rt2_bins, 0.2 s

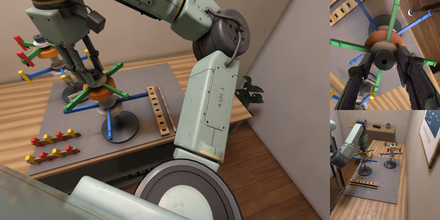R 440 302 309, 0 1 -100, -100 -5 0, 43. Base. Camera 225 24 537, 56 19 -81, 33 -95 0

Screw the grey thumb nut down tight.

0 128 128 128 128 128 127 193 128 128 128
